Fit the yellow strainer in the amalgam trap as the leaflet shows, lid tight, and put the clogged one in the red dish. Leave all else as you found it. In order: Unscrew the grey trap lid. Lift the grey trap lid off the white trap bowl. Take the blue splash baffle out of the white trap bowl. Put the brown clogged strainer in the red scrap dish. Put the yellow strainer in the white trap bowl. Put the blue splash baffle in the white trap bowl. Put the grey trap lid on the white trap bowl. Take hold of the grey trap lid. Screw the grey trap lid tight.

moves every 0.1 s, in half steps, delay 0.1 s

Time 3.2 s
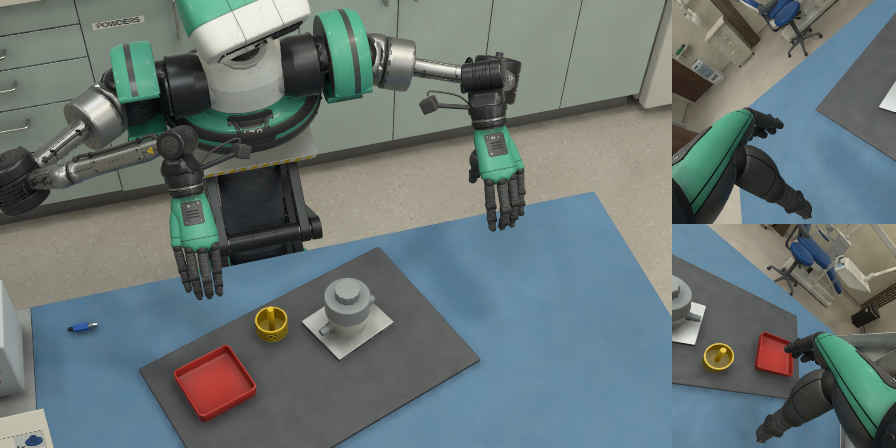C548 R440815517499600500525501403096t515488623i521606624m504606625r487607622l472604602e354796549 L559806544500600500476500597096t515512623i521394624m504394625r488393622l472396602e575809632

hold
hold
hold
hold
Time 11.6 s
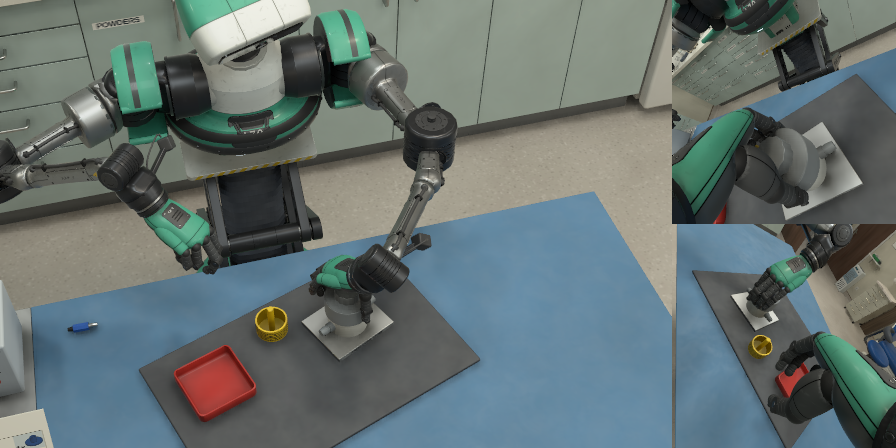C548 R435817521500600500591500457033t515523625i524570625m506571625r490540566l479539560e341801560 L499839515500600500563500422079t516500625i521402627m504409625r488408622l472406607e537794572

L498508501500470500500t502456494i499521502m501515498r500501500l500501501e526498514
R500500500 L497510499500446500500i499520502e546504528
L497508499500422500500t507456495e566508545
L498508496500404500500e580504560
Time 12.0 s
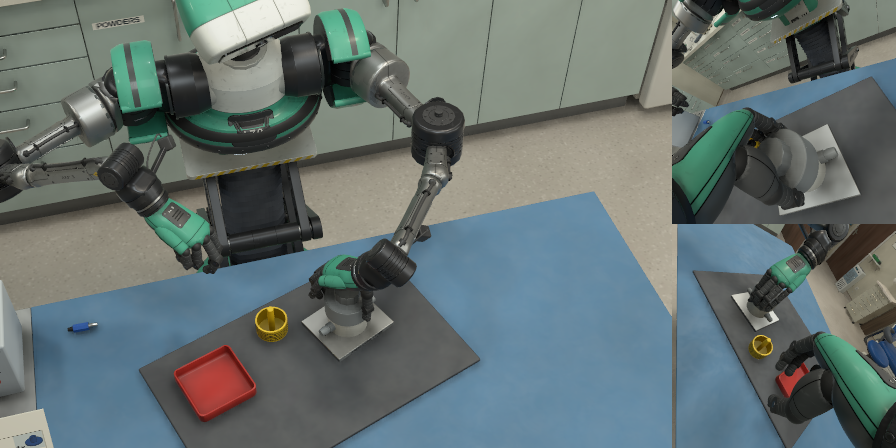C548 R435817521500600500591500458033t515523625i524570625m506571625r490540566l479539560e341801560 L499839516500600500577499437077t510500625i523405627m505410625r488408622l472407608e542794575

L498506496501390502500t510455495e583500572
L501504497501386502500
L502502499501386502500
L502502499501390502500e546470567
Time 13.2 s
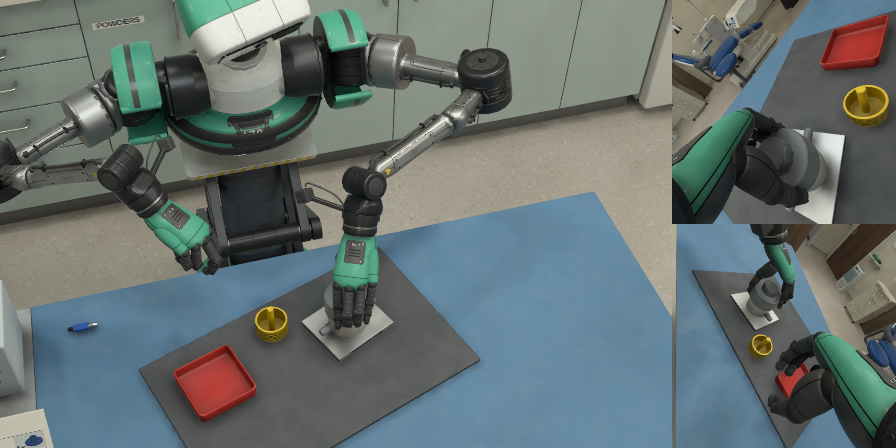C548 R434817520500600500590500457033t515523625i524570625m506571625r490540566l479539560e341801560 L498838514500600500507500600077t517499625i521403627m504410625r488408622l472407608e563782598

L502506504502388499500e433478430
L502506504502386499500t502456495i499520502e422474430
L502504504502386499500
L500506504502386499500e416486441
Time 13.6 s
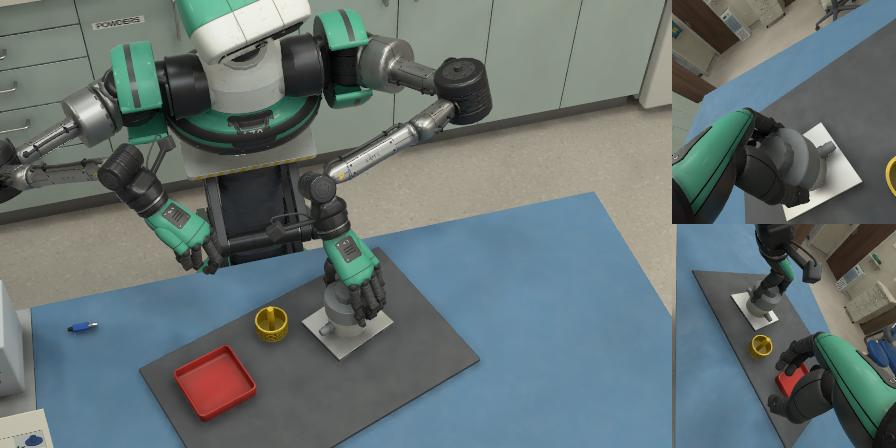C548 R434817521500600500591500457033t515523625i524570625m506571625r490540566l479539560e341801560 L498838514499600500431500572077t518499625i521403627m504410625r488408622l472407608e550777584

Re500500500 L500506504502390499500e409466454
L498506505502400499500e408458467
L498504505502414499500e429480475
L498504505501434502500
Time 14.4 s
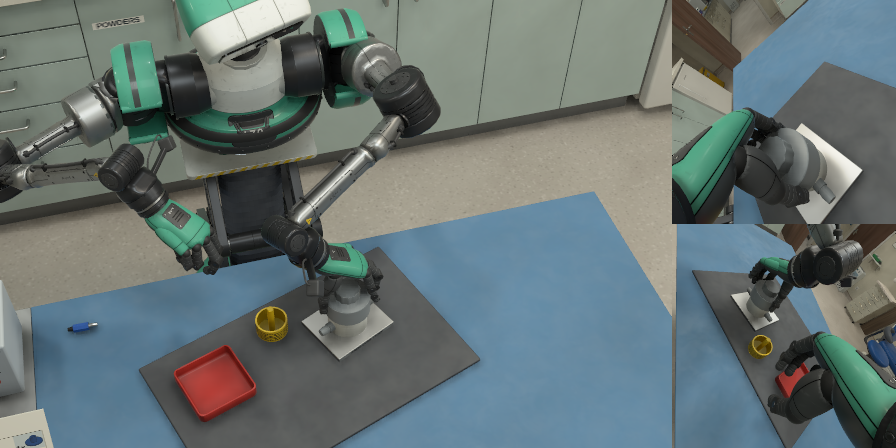C548 R435817521500600500591500458033t515523625i524570625m506571625r490540566l479539560e341801560 L499838514500600500405500468077t517499625i522403627m504410625r488408622l472407608e525772571

L497504503501500502500t500462497i498516502m500512499
Lt500484501i499506502m500505500
Lt500501500i500499500m500499500
Lt500501500r500499500l500499500
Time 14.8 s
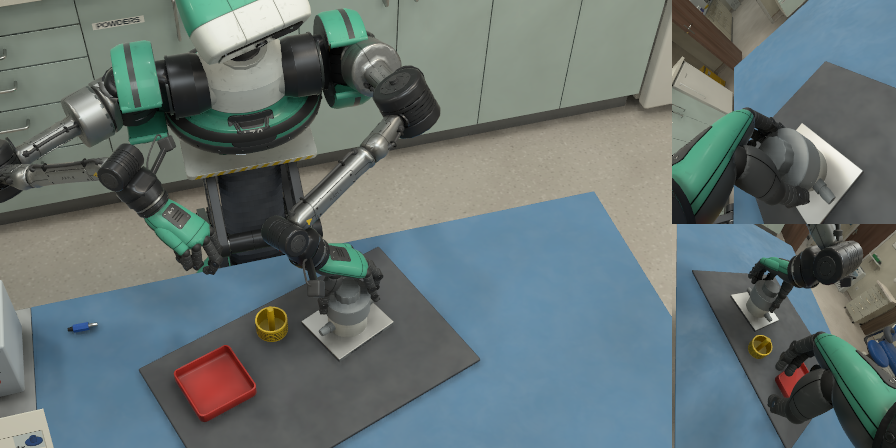C548 R435817520500600500591500457033t515523625i524570625m506571625r490540566l479539560e341801560 L499838514500600500405500468079t517500625i521403627m504410625r488408622l472407608e525772571

Lt500501500i500499500m500499500r500497500l500498499
Lt499502500m500498500r500496500l500497499
Lt499504500i499500500m500495500r500494500l500495498
Lt498506499i499497499m500490500r500491500l500493497
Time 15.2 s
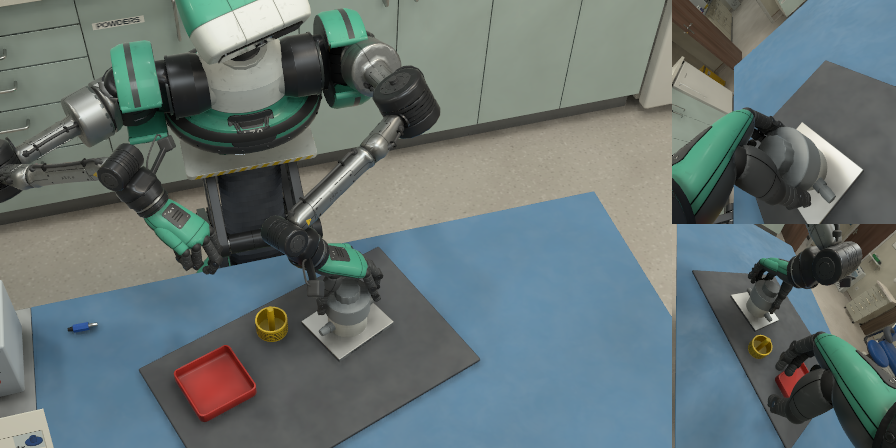C548 R434817521500600500591500457033t515523625i524570625m506571625r490540566l479539560e341801560 L499838514500600500405500468084t518503625i522401626m504407625r488405622l472406607e525772571

L498502501t498506499i499494498m500491500l500493497
Lt498504499i499493498
Lt499501500i500494498
L503488501500516500500i500498499
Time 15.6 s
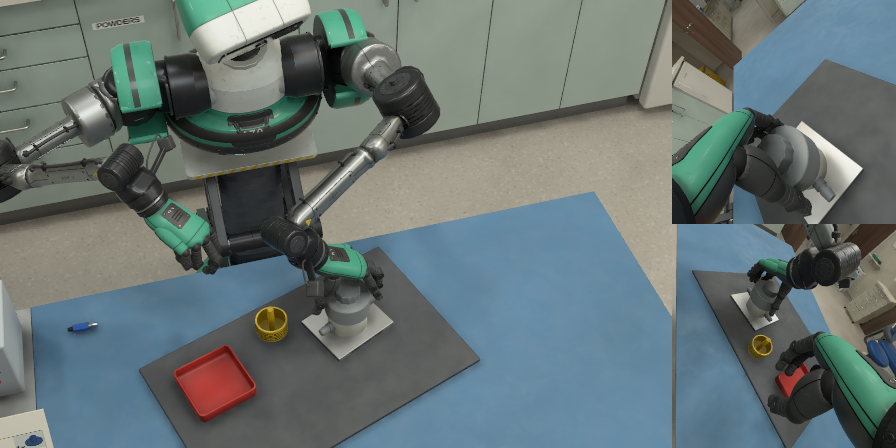C548 R434817521500600500591500457033t515523625i524570625m506571625r490540566l479539560e341801560 L499839515500600500405500468096t515510624i521394624m504397625r488397622l472400604e525773571

L505474502500536500500e518470520
L505472502500560500500e528464527
L503480501499580498500i500501500e543468536
L500486500497596499500i500502501e560474545
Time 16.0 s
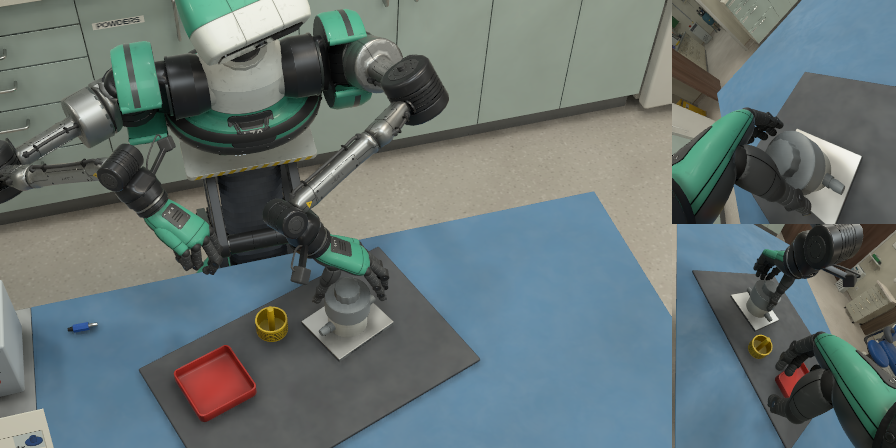C548 R434817521500600500591500457033t515523625i524570625m506571625r490540566l479539560e341801560 L499834515500600500400500501096t515509624i521394624m504397625r488397622l473400604e529768575

L500494500500606500500i500503501e572486551
L499498498500610500500i500503501
L500502500498610501500e577510559
L498498501498610501500
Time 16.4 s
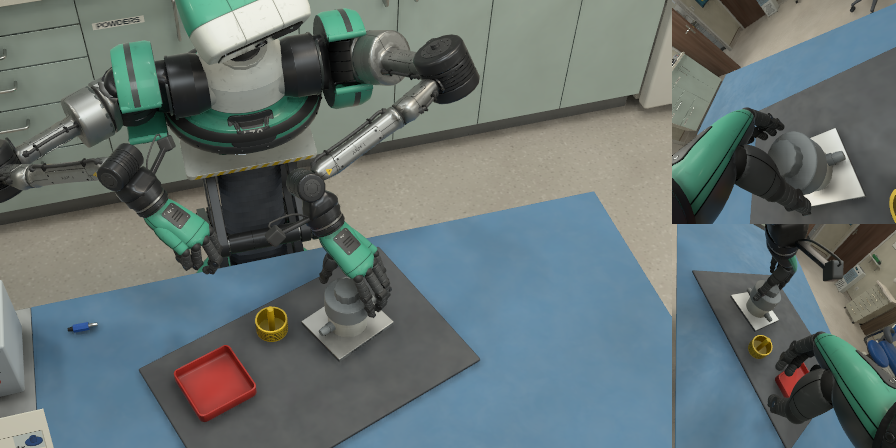C548 R434817521500600500591500457033t515523625i524570625m506571625r490540566l479539560e341801560 L499833514500600501430500572096t515509624i521397625m504397625r488397622l472399604e543765585

L498498501498610501500e573528564
L500498500498604501500
L500500500499598503500
L500500500499594503500
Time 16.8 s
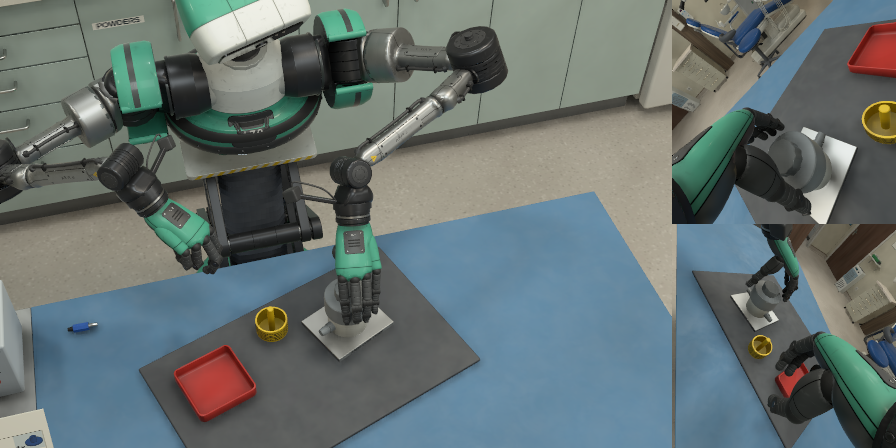C548 R434817521500600500591500457033t515523625i524570625m506571625r490540566l479539560e341801560 L499833515501600500502500600096t515509624i521397625m504397625r488397622l472399604e558770598

L501500497499592503500e525540515
L501500497499588503500
L502498499499588503500
L503500501500590500500
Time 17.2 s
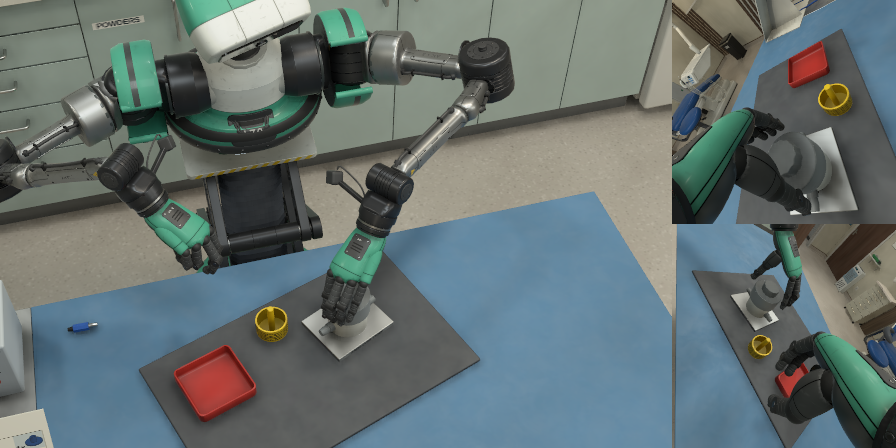C548 R434817521500600500591500457033t515523625i524570625m506571625r490540566l479539560e341801561 L498833515501600500565500576096t515509624i521397625m504397625r488397622l472399604e564779601

L500500500500596500500
L498502501503604501500
L498502501503610501500e445524426
L499500503501612502500
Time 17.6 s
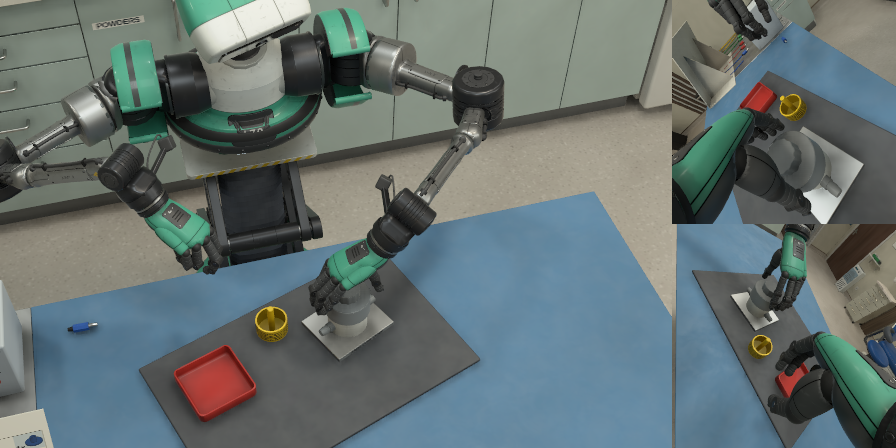C548 R435817521500600500590500457033t515523625i524570625m506571625r490540566l479539560e341801561 L499833515501600500599499512096t515510624i521397625m504397625r488397622l472399604e560788592

L499504503500606500500
L499512503502596499500e421508433
L498518501502578499500e430502448
L500524500502556499500
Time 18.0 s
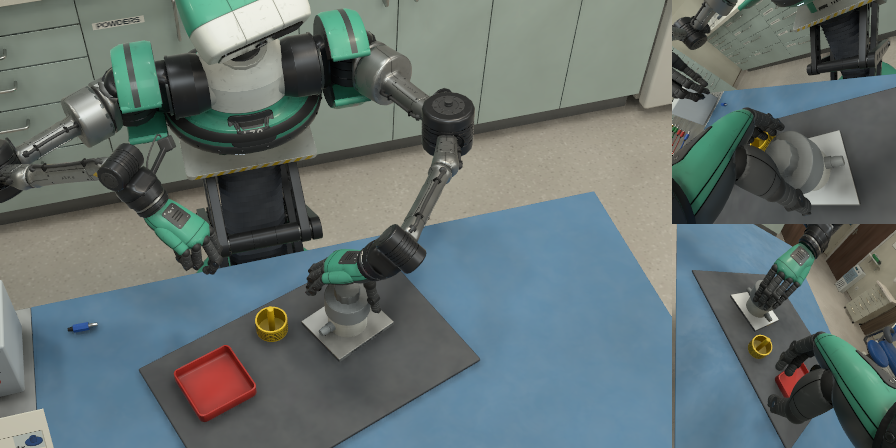C548 R434817521500600500591500457033t515523625i524570625m506571625r490540566l479539560e341801560 L499835515499600499581500441096t515510624i521397625m504397625r488397622l472399604e545791577

L501518502501534497500
hold
hold
L500500500
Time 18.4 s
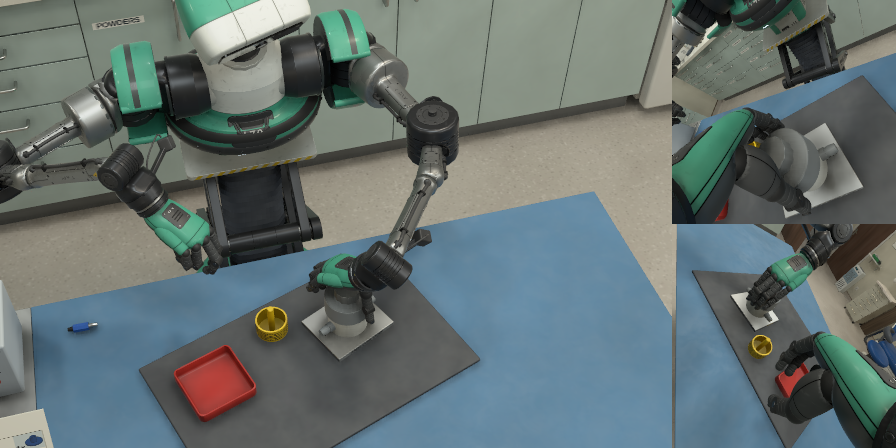C548 R434817521500600500591500457033t515523625i524570625m506571625r490540566l479539560e341801560 L499838515500600500567500426096t515510624i521397625m504397625r488397622l472399604e538792572

Lt500498500i500501500m500501500l500501501
Lt500494500i500506500m500505500r500505500l500504502
Lt500494500i500506500
Lt500494500i500505500m500505500r500505500
Lt500494500i500506500m500505500r500505500l500503501
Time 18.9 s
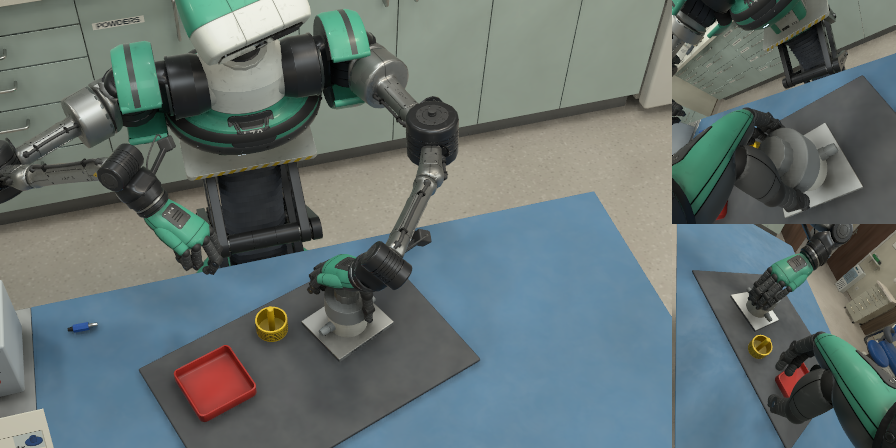C548 R434817520500600500591500457033t515523625i524570625m506571625r490540566l479539560e341801560 L499838515500600500567500426087t515504624i521403625m504401625r488401622l472403606e538792572

Lt499494500i500506500m500505500r500505500l500503501
Lt499499500i500506500m500505500r500505500
Li500501500m500505500r500505500l500504502
Lm500505500r500505500l500509502
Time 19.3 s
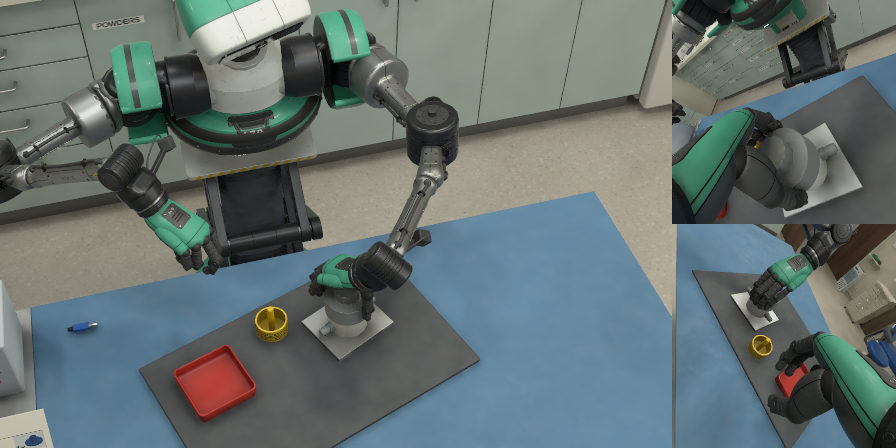C548 R435817520500600500591500457033t515523625i524570625m506571625r490540566l479539560e341801560 L499838515500600500567500426078t515500624i521408625m504407625r488407622l473406607e538792572

Lt500493501i500504501m500501500r500506500l500505502
Lt500483501i500509501m500502500
Lt501474500i500513500m500505500
Lt501473499i500514500m500507500
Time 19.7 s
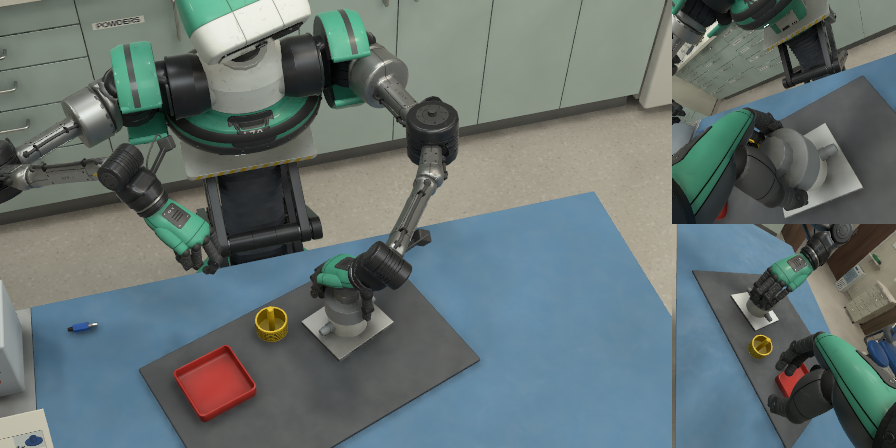C548 R434817521500600500591500457033t515523625i524570625m506571625r490540566l479539560e341801560 L499838515500600500567500426076t515500624i521409626m504408625r488414622l472412609e538792572

L498500501500488500500
L498502501500470500500t500475499
L498502501500446500500i499515500
L498502501501422502500e565496547
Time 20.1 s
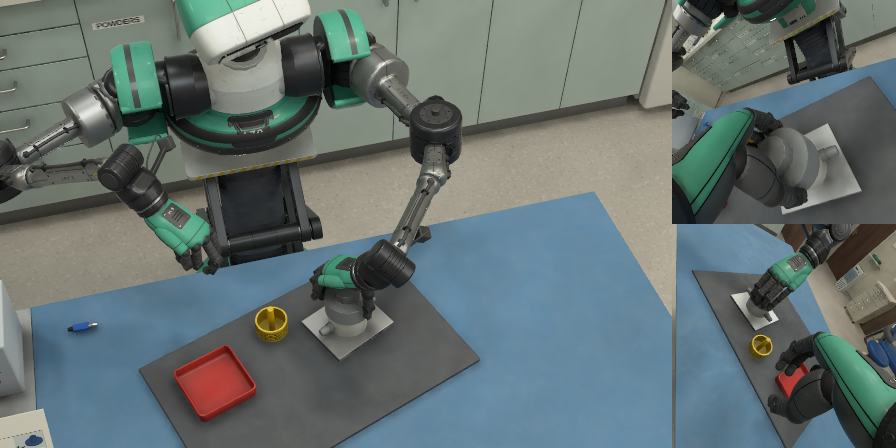C548 R434817520500600500591500458033t515523625i524570625m506571625r490540566l479539560e341801560 L499838515500600500575499433074t515498624i522409625m504408625r488414622l472412610e540792574

L498502501501406502500t501475499r500504500
L499502498500394500500
L499502498500390500500e570486576
L501502497499388503500r500501500
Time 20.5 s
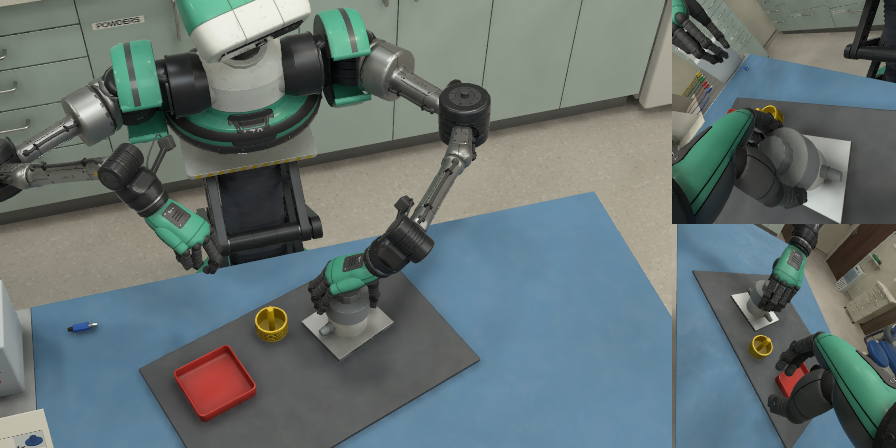C548 R435817521500600500591500458033t515523625i524570625m506571625r490540566l479539560e341801561 L498838515501600500600499493074t515498624i522409625m504408625r488415622l472412610e555791586

L501502497499396503500e540464563
L501502497499406503500
Re500500500 L501502497501412502500e508448532
L501502497501416502500
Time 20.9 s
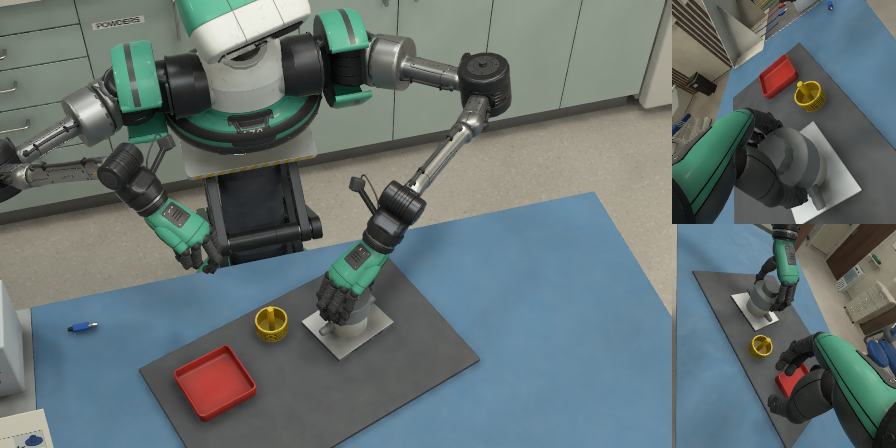C548 R434816521500600500590500457033t515523625i524570625m506571625r490540566l479539560e341801560 L498838515501600500576499564074t516498624i522409625m504408625r488415622l472412610e564784599

L501502497500418500500
L502504499500414500500e486480489
L502504499502404499500e480496470
L504504498502396499500
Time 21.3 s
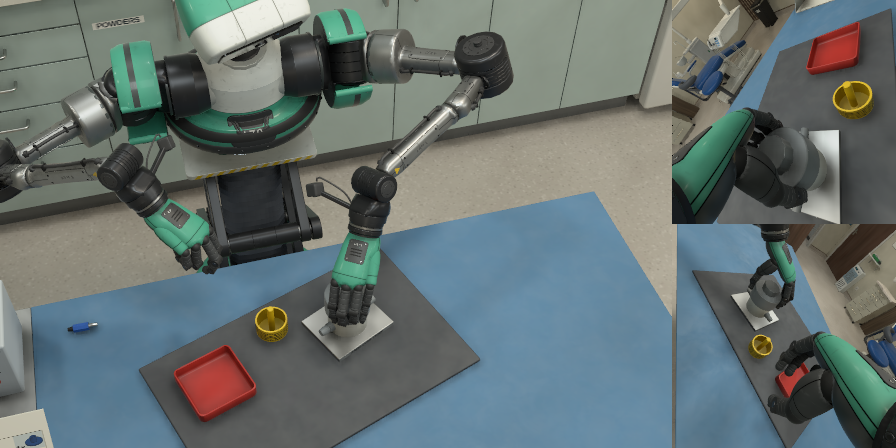C548 R434817521500600500591500457033t515523625i524570625m506571625r490540566l479539560e341801560 L498838515500600500524500597074t516498624i522409625m504408625r487415622l472412610e562775600

L504504498502390499500i498515500r501503500e444476440
L504504498502388499500
L504506500501388497500e419482429
L504506500504386498500e413482434
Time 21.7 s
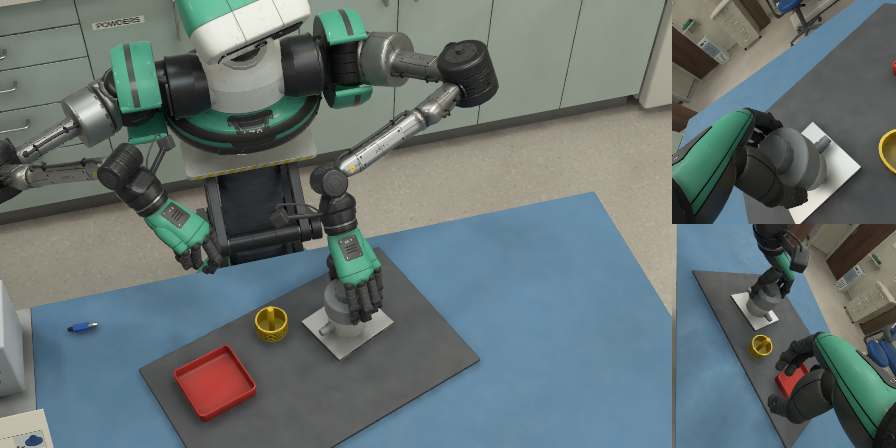C548 R434817521500600500590500457033t515523625i524570625m506571625r490540566l479539560e341801560 L498837514499600500448500586074t516498624i521409625m504408625r488415622l472412610e552772589

L505506502504386498500t500475499r500501500
L505506502504390498500e421508446
L503506503504400500500e426504459
L504506505503414501500e437496472
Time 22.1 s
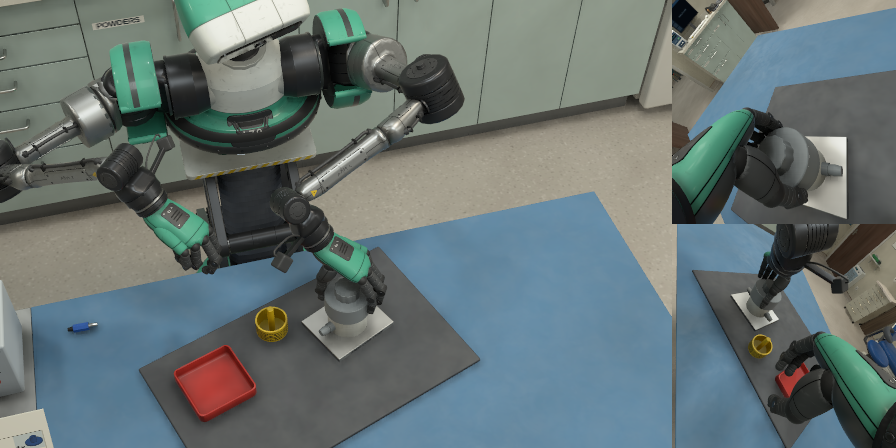C548 R434817521500600500590500457033t515523625i524570625m506571625r490540566l479539560e341801560 L499837514500600499402500520074t516499624i521409625m504409625r488415622l472412610e535770577

L502506505503434501500
L502504504503454501500
hold
L502506504503494501500
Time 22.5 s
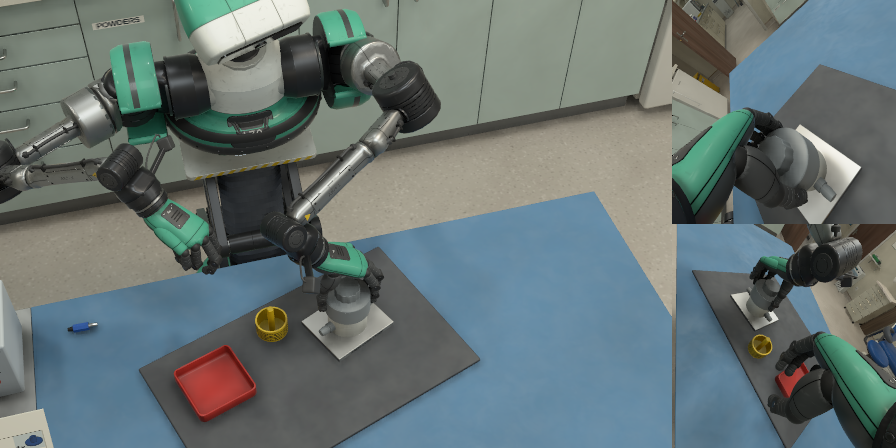C548 R434817521500600500591500457033t515523625i524570625m506571625r490540566l479539560e341801560 L499837514501600499405500470074t515499624i521410625m504409625r488415622l472412610e525771572

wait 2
Lt500483500i499509500m500504500
Lt500496500i500502500m500501500r500501500
Lt500501500i500499500m500499500r500499500l500499500
Lt500501500i500498500m500498500r500498500l500498499
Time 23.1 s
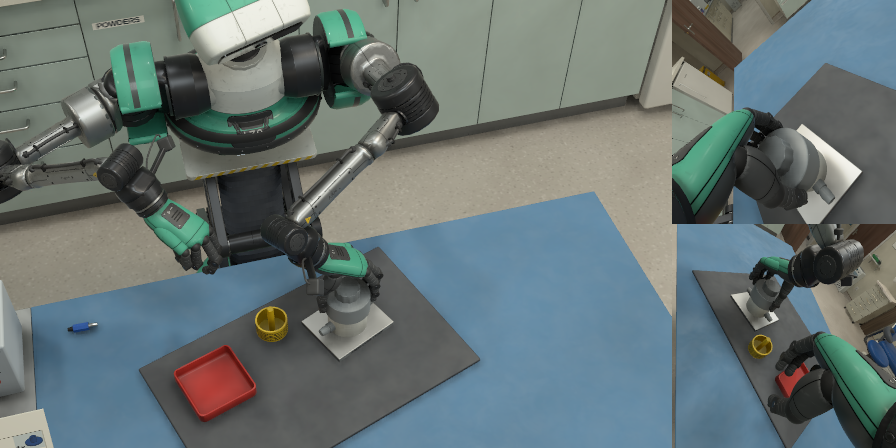C548 R434817521500600500591500457033t515523625i524570625m506571625r490540566l479539560e341801560 L499837514501600499405500468076t515500624i521410625m504409625r488415622l472412610e525771572

Lt500501500i500498500m500497500r500497500
Lt500501500i500497500m500497500r500497500l500496499
Lt500505500i500493500m500493500r500490500l500493498
Lt499508500i500493501m500491500r500488500l499488495
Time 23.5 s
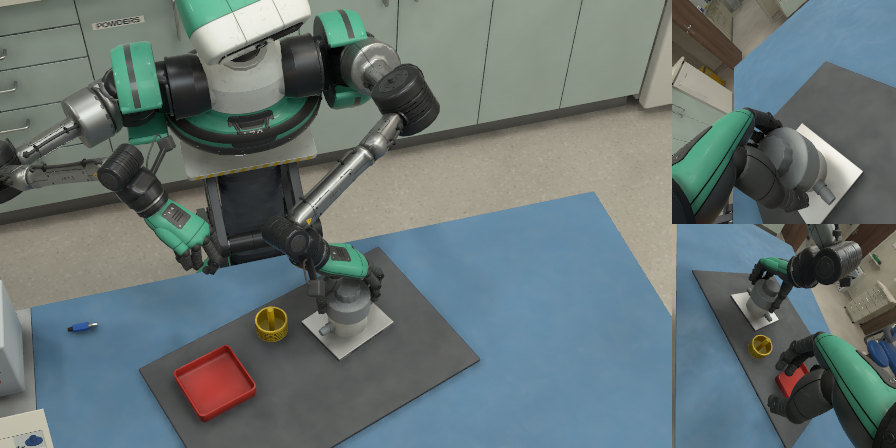C548 R434817520500600500591500457033t515523625i524570625m506571625r490540566l479539560e341801560 L499838514500600500405500468081t516503624i521407625m504406625r488412622l473412610e525771572

Lr500489500l499489495
Lt500502500i500497500r500492500
Lt500499501r500496500
hold
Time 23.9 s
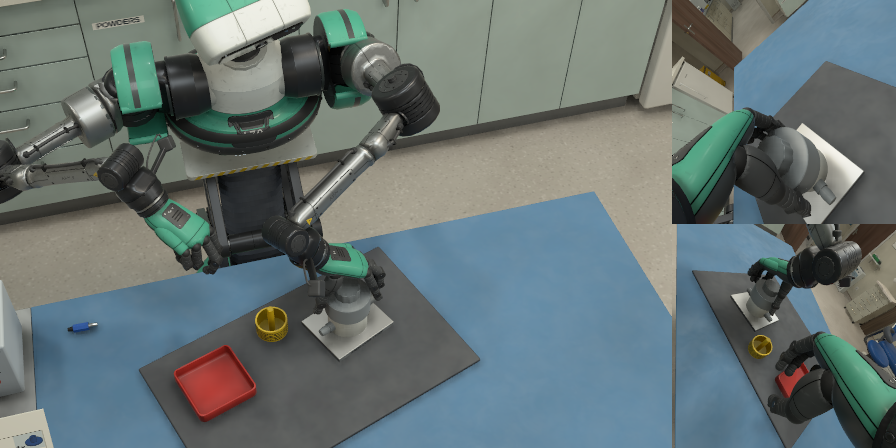C548 R434817521500600500591500457033t515523625i524570625m506571625r490540566l479539560e341801560 L499838514500600500405500468096t515511623i521399626m504397625r487398622l472399604e525771572

L501494502500506500500
L501484502500522500500t500497501e508478514
L503474501500544500500t500497501
L503474501500568500500
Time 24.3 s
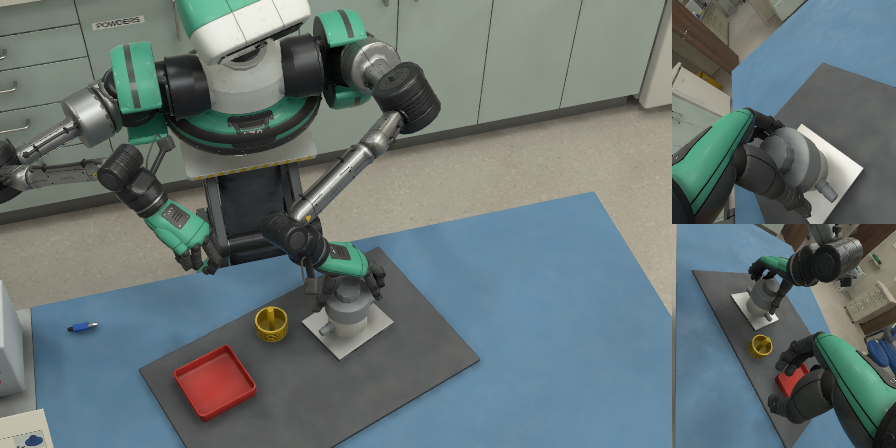C548 R434817520500600500591500457033t515523625i524570625m506571625r490540566l479539560e341801560 L499837514500600500403500475096t515510624i521399626m504397625r487397622l472398604e526769573

L501482502500588500500
L500490500500602500500t500501500e564476548
L499496498498608501500e569482554
L497498499498610501500
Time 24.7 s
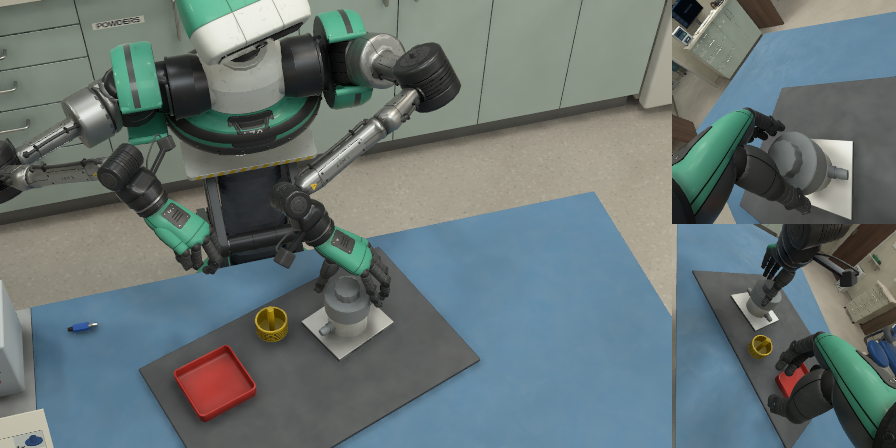C548 R434817521500600500591500458033t515523625i524570625m506571625r490540566l479539560e341801560 L500833514500600501407500535095t515509624i521399626m504397625r487397622l472398604e536764581

L498500501498610501500
L500498500498610501500e579526563
L500500500498608501500
L498498501498602501500
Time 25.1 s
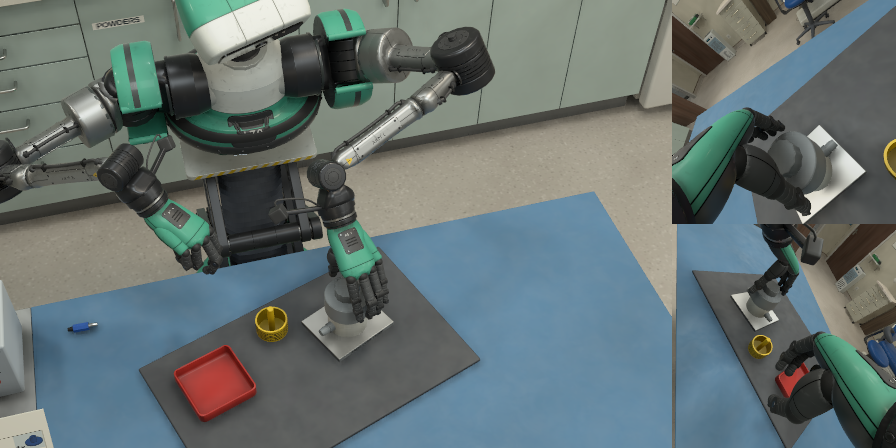C548 R434817521500600500591500457033t515523625i524570625m506571625r490540566l479539560e341801560 L499833514500600501463499593096t515509624i521399626m504397625r487397622l472398604e553766593

L498500501498598501500e543540537
L502500499499592503500
L502498499499588503500
L502498499501588502500
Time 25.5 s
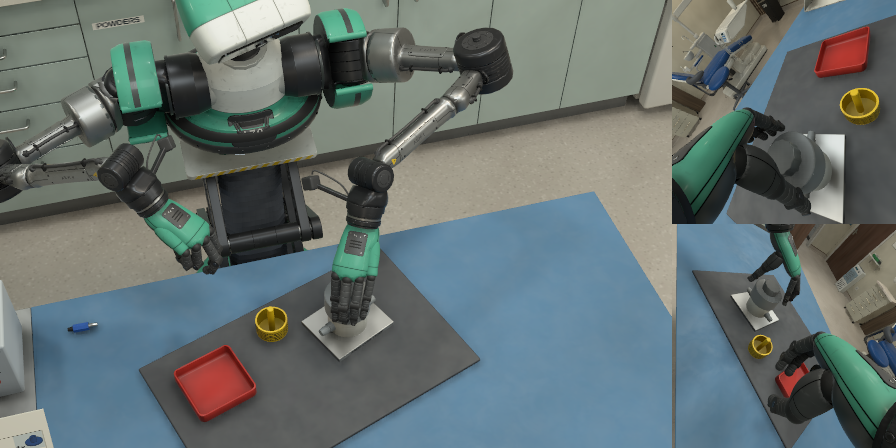C548 R434817521500600500590500457033t515523625i524570625m506571625r490540566l479539560e341801560 L498833515501600500535499594096t515509624i521399626m504397625r487397622l472398604e563774601

L502500499501590502500
L500502500501592502500
L498502501501600502500
L498500501500608500500e456530432
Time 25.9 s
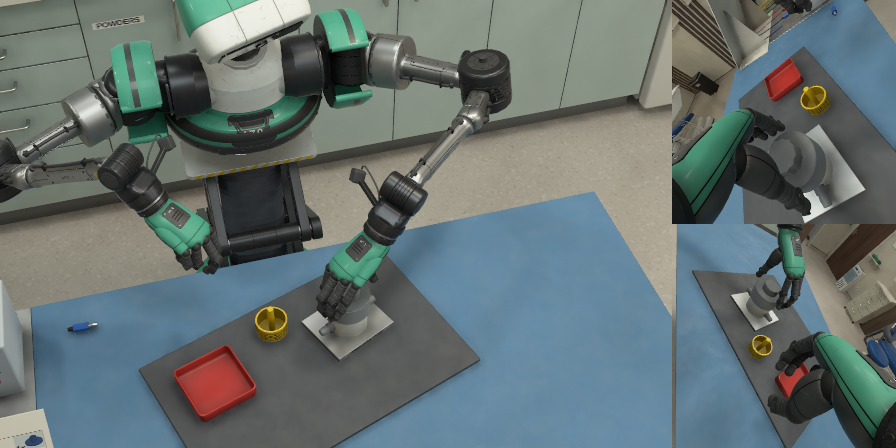C548 R435817521500600500591500457033t515523625i524570625m506571625r490540566l479539560e341801560 L499832515501600500586499551096t515509624i521399626m504397625r487397622l472398604e563784597

L499500503500610500500
L499500503502610499500e425512422
L499506503503602501500
L499514503502590499500
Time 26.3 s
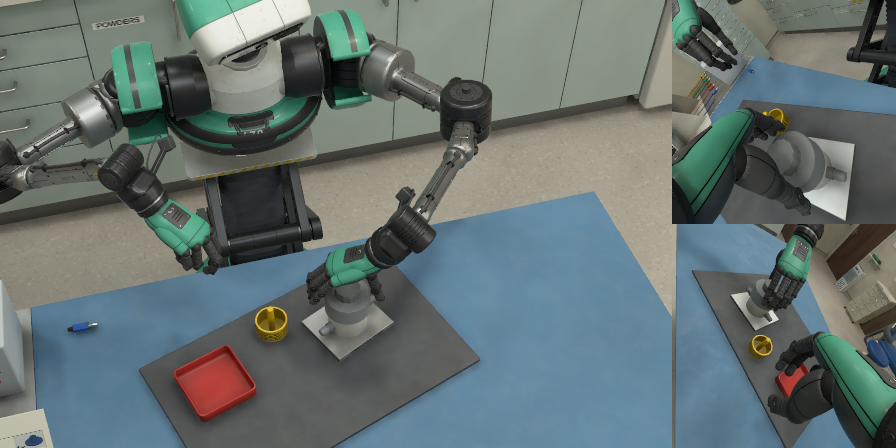C548 R435817520500600500591500457033t515523625i524570625m506571625r490540566l479539560e341801560 L499833515501600499596499473096t515509624i521399626m504397625r488397622l472398604e552789582

L499524503502568499500e438504456
L498524501502548499500e455504470
L500514500501526497500
hold
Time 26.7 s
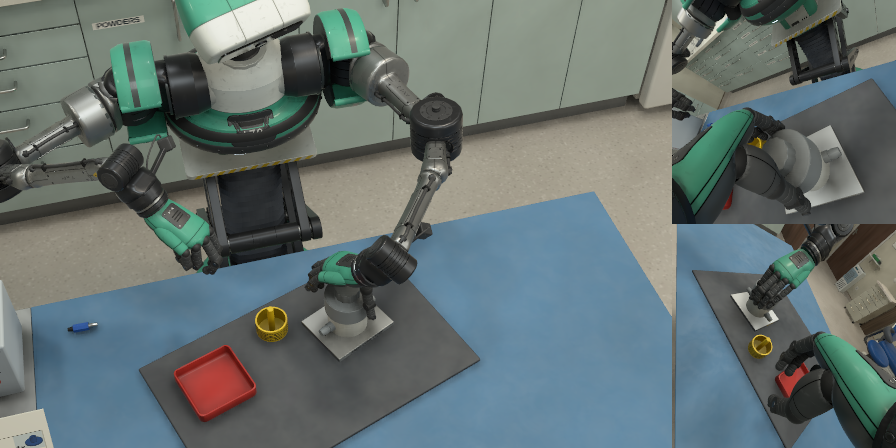C548 R434817520500600500591500457033t515523625i524570625m506571625r490540566l479539560e341801560 L499836515499600499570500428096t515509624i521399626m504397625r487397622l472398604e539791573

hold
L499500503i500498499
hold
Lt500499500i500499500m500503500r500502500l500499499
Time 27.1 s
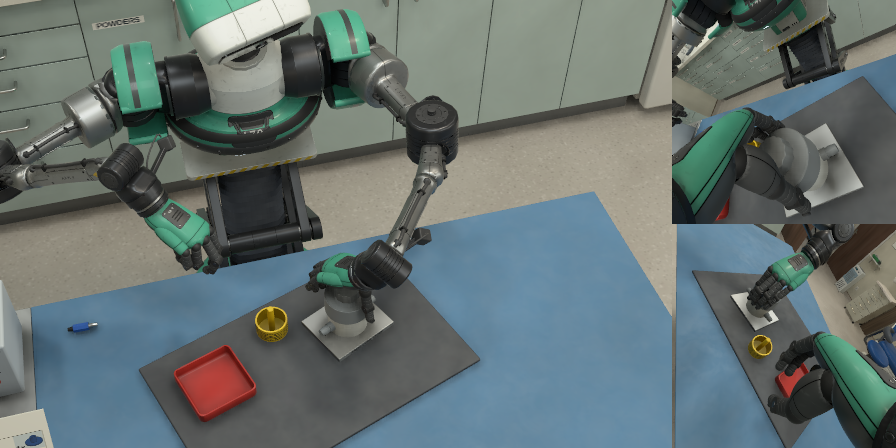C548 R434817521500600500591500457033t515523625i524570625m506571625r490540566l479539560e341801560 L499837515500600500567500426096t515509624i521399626m504397625r487397622l472398604e538791572

Li500496499m500505500r500504500l500501500
Lm500505500r500504500
Lm500505500r500504500l500502501
Lm500505500r500504500l500505503
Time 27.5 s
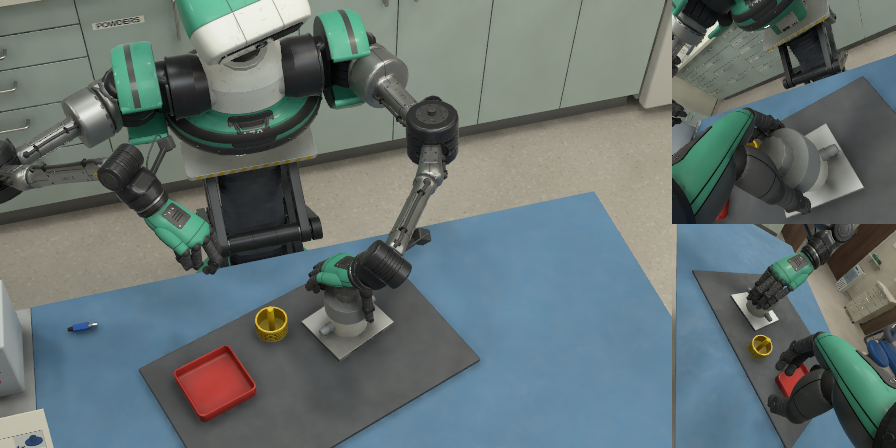C548 R434817520500600500591500457033t515523625i524570625m506571625r490540566l479539560e341801560 L499837515500600500567500426094t515508624i521396625m504402625r488400622l472399604e538791572

Lm500505500r500504500l501510505
Lm500505500r500504500l501514504
Lm500505500r500504500l501500500
Lm500505500r500504500l500499500
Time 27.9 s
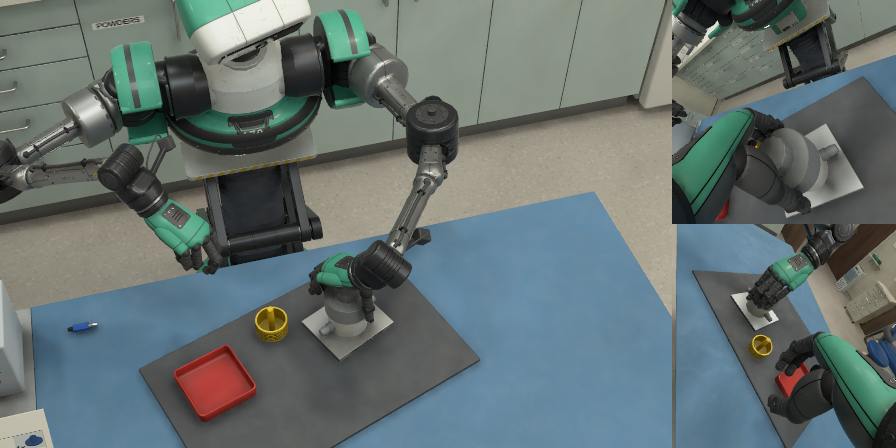C548 R434817521500600500591500457033t515523625i524570625m506571625r490540566l479539560e341801560 L499837515500600500567500426091t515508624i521396625m504408625r488406622l473410609e538791572

Lt500493502i500502501m500501500r500501500l500496499
Lt500484503i500507502m500503500
Lt500475503i500511503m500505500
L500500500500498500500t501477501i500510502m500507499
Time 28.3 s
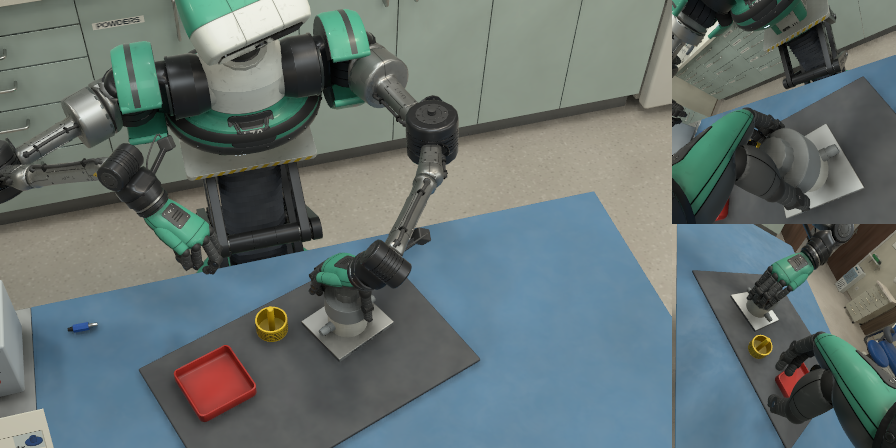C548 R434817521500600500591500457033t515523625i524570625m506571625r490540566l479539560e341801560 L499837515500600500567500426085t515504625i521399626m504409625r488408622l473407608e538791572

L498502501500482500500i499509502m501510499
L496504502500460500500t501483501m501511499
L498502501500434500500e557500538
L500502500501414502500
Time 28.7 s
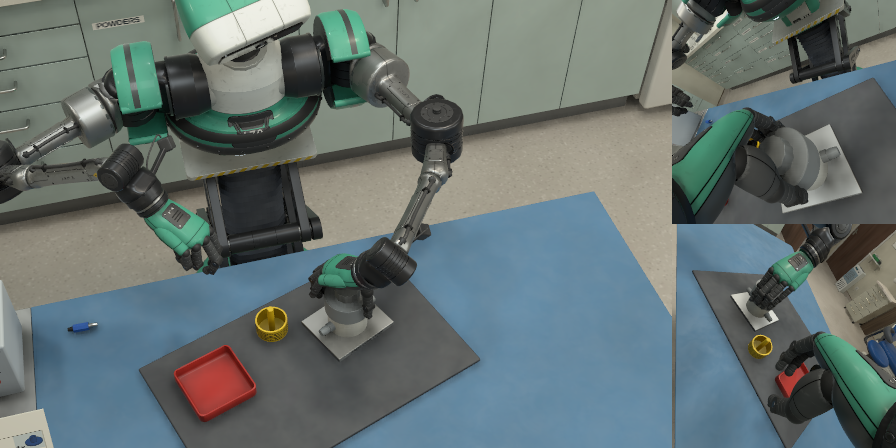C548 R434817521500600500591500458033t515523625i524570625m506571625r490540566l479539560e341801560 L499837515500600500577499436079t516499625i521402627m504409625r488408622l473407608e541792574

L500502500501400502500e579494567
L499502498500392500500
L501502497500388500500
L501502497501390502500e550472572
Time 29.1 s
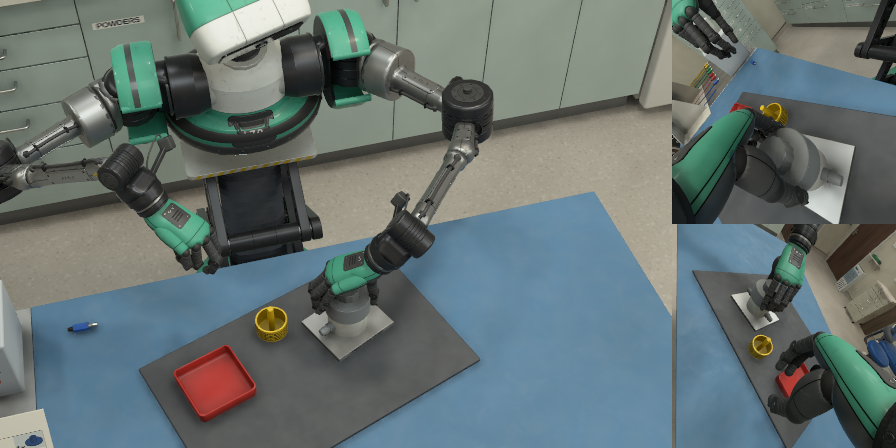C548 R434817521500600500591500457033t515523625i524570625m506571625r490540566l479539560e341801560 L498837515501600500600499501079t516500625i521402627m504409625r488408622l473407608e556790587

L501502497499398503500e530452557
L502504499499408503500
L502504499501414502500
L501504497502414499500e492450512
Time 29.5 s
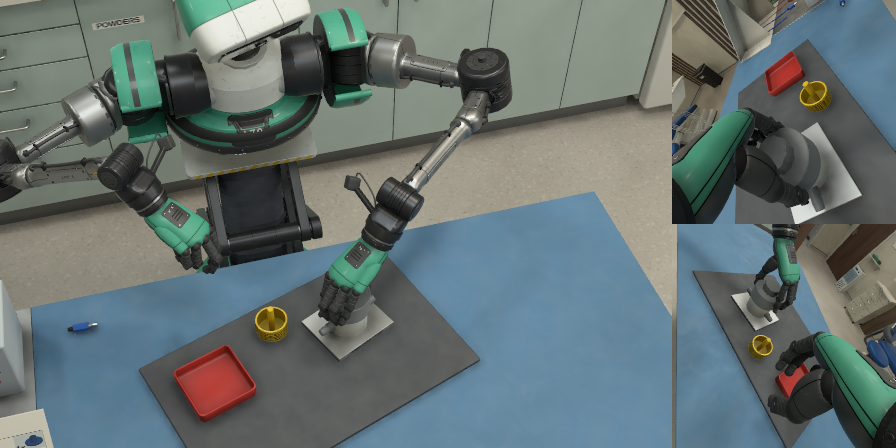C548 R434817521500600500591500457033t515523625i524570625m506571625r490540566l479539560e341801560 L498837515500600500572500569079t516500625i521402627m504410625r488408622l473407608e564782600

L502504499500414500500e477442497
L502504499500412500500
L502504499502406499500e457454469
L502504499502400499500
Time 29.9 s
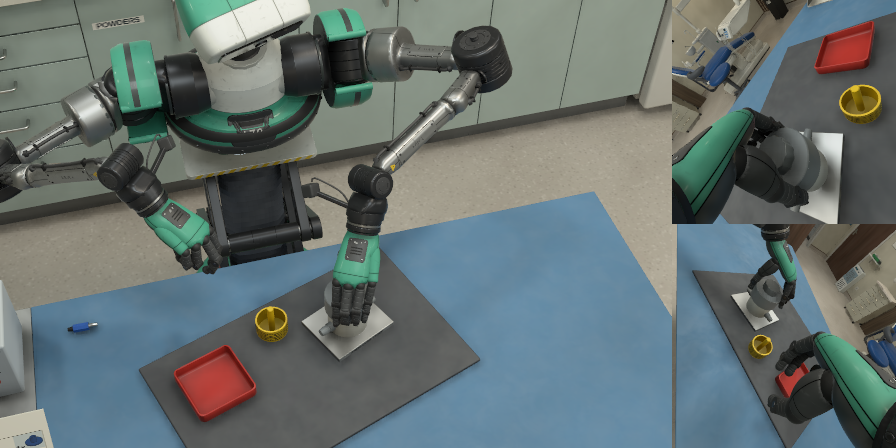C548 R434817521500600500591500457033t515523625i524570625m506571625r490540566l479539560e341801560 L498837514500600500516500599079t515500625i521402627m504410625r488408622l473407608e560771600

L504502500502394499500e434462447
L504502500502388499500
L503500501504386498500e413480434
L503500501504388498500
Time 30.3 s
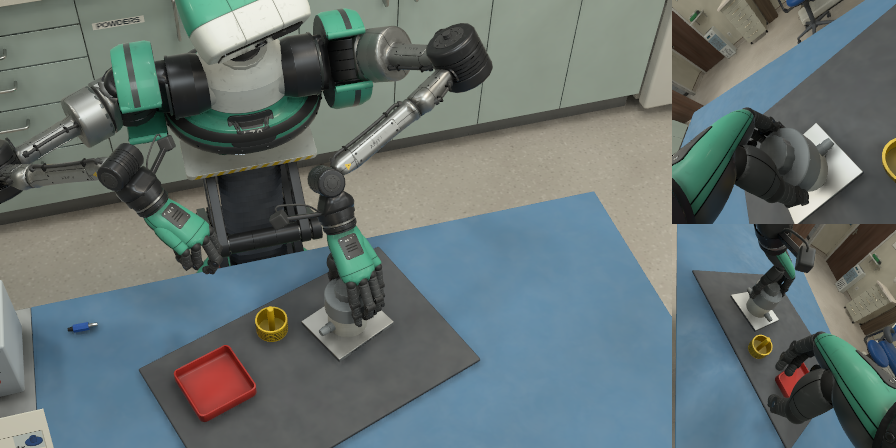C548 R434817521500600500591500457033t515523625i524570625m506571625r490540566l479539560e341801560 L499837514499600499443500582079t516500625i521403627m504410625r488408622l473407608e547763590

L503500503504388498500
L503500503504394498500e428518449
L502502504503402501500t499481501i500506501m500508499
L502500504503420501500
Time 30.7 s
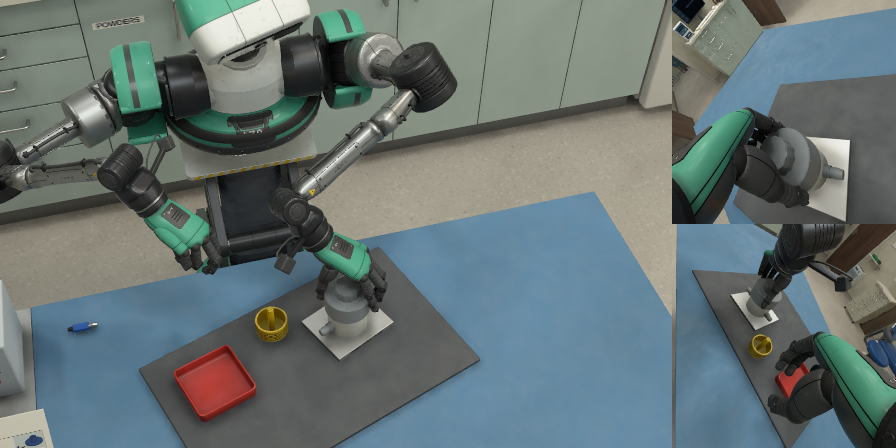C548 R434817520500600500590500457033t515523625i524570625m506571625r490540566l479539560e341801560 L499836514500600500401500514079t516501625i521403627m504410625r488408622l473407608e531764578

L502500504503442501500
L499496503503464501500e477506488
L499492503500484500500
L499490503500496500500
